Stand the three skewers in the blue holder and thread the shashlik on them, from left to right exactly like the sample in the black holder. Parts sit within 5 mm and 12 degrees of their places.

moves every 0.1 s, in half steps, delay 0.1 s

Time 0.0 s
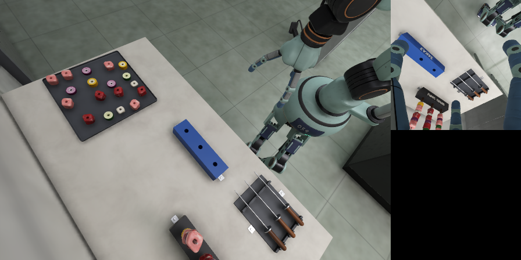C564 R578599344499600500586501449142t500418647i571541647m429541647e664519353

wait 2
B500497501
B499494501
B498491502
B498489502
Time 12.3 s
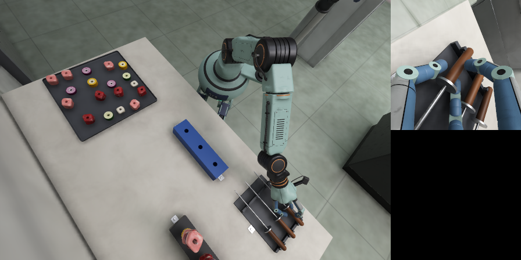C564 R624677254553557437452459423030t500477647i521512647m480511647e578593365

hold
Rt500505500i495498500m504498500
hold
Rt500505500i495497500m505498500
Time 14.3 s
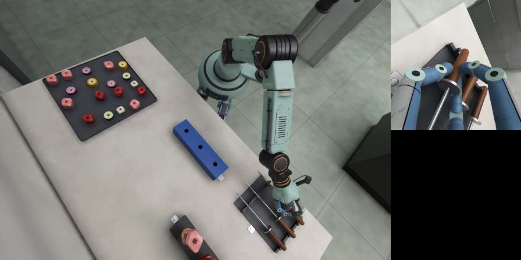C564 R623672254553557437452458422012t500486646i512507646m488508646e578592366

R428446543507478529500t500510495m515491490
R408472557510474537500t500512494i485492491m517489489
R395488566512472543500t500514493i483491490m519488487
R394490571513474544500i482491489m520488486
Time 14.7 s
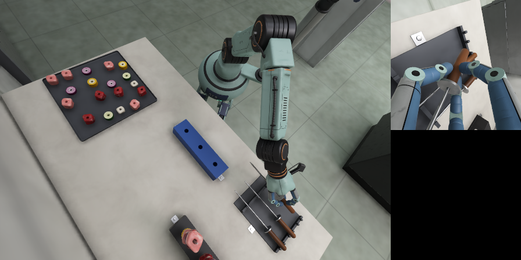C564 R607663264547571448475454415012t500486646i512507646m488508646e573583375

R396486574516476545500
R400482574517480544500
R399480575519482543500
R400478577519484543500
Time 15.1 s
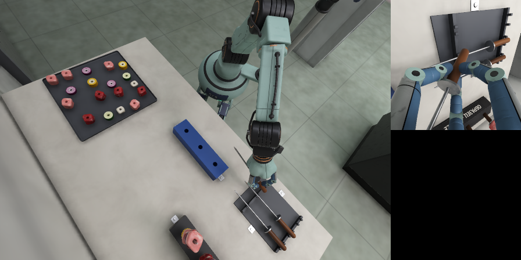C564 R584660280529588463504460408012t500486646i512507646m488508646e569576384

R402476577518486541500
R402472577519488540500i481492489m519487486
R404470576520490537500
R404470576519492535500
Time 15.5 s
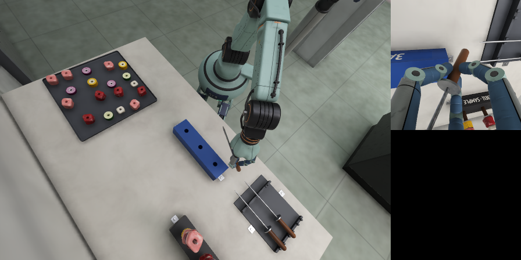C564 R562655297504597476523476406012t500486646i512507646m488508646e567571394

R404468579521496534500
R404466579521498534500
R405466578521500532500
R407466577521500532500
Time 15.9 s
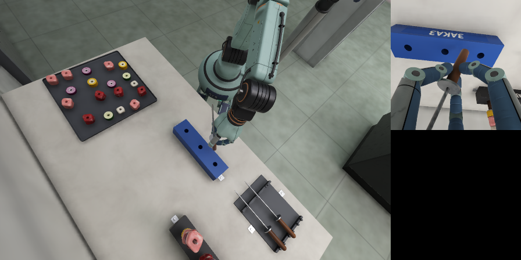C564 R540648313480597489529495404012t500486646i512507646m487508646e567567403

R411478572520500530500
R419500566518500527500
R440520550514500522500i482493490m520486486
R469536526508500512500
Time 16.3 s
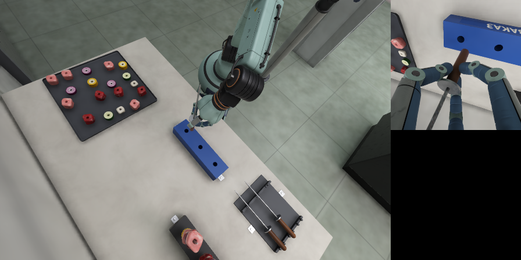C564 R521645328461592501528513405012t500486646i512507646m487508646e568565409

R491534508
R499518503t500512494i485494492m517488488
Rt500509496i488496495m514490491
Rm514489490
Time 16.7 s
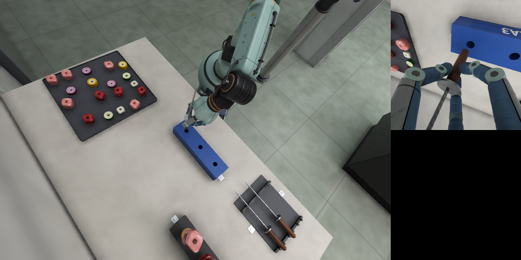C564 R519650330458591503527515405012t500486646i512507646m487507646e567565408

Rt500510495
R503508498503500501500
R507520496
R509526496503500501500
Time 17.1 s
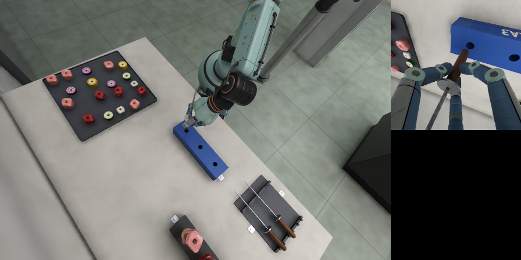C564 R519651330458591504527517405013t500486646i512508646m487507646e567565408

R506524498
R502524499
R500528500
R500532500
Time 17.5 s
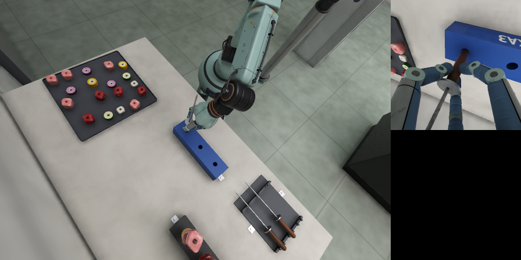C564 R520657330458590505527518405013t500486646i512508646m487507646e567566405

R500538500
R500536500
R500530500
R500520500
